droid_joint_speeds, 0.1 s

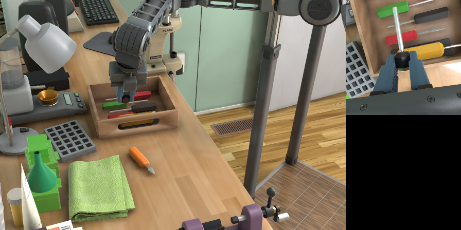R joints 66 89 -91 92 77 -104 -30, 811 -296 121, -14 -30 -94, -82 56 -5, 23. Torso joints 424. Camera 1602 558 878, -62 -53 -58, -66 75 3

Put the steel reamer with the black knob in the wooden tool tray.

[0.39, -0.16, 0.02, 0.50, 0.15, -0.20, 0.45, 1.00, 0.000]
